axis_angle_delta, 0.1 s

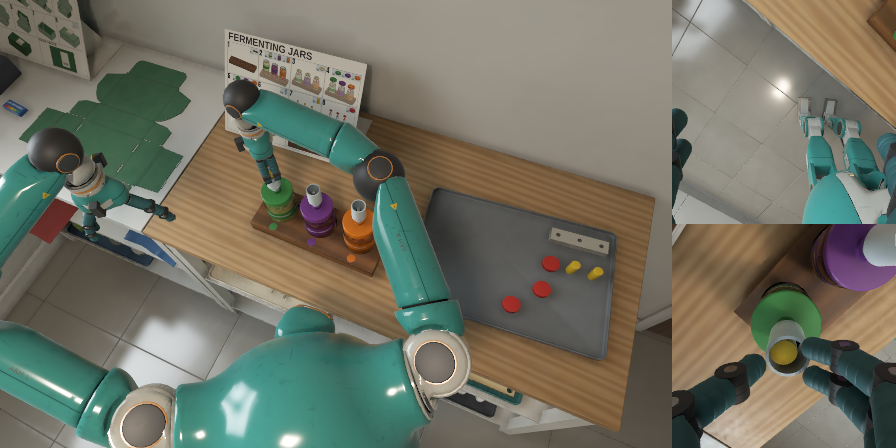R 544 3 225, 0 -1 -100, -98 -20 0, 25, tips 0 -21 145, 12 20 146, -12 21 147. L 397 272 340, 0 0 -100, 0 -100 0, 126, tips 0 75 145, 12 -74 147, -12 -74 147. Base. Camera -80 -97 1088, 46 -3 -89, -19 -98 -7

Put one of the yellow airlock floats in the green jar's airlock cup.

right position: 0.0 0.0 0.7; rotation: 0.00 0.00 1.00 1.5; gripper: 5.2; thumb: 0.0 -1.8 0.0; index: 0.0 1.8 0.1; middle: 0.0 1.7 0.0
base: 0.0 0.0 0.0
